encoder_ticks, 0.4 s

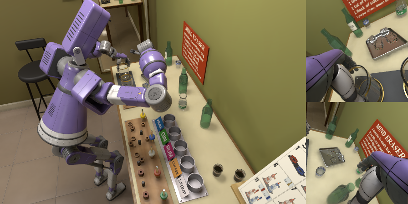R joints 144 72 -90 131 88 -75 42, 430 -200 270, 1 0 -100, 94 33 1, 96, tips 15 -12 123, 21 106 124, 4 107 125, -13 107 122. L joints 76 55 -49 132 44 -89 57, 467 169 104, 0 -1 -100, -100 8 0, 73, tips 15 1 125, 21 -87 125, 4 -88 125, -13 -83 122. Torso joints 418. Base. Camera -255 -922 956, 49 54 -69, 71 -70 -4
3690,2865,1019,3535,3054,1191,2530,96,15,-12,123,21,106,124,4,107,125,-13,107,122,2910,2671,1491,3550,2553,1036,2697,73,15,1,125,21,-87,125,4,-88,125,-13,-83,122,418,0,0,2048

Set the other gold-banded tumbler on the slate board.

3690,2865,1019,3535,3054,1191,2530,96,15,-12,124,21,106,124,4,107,125,-13,107,122,2896,2672,1485,3546,2537,1048,2697,76,15,2,125,21,-88,125,4,-89,125,-13,-84,122,418,0,0,2048
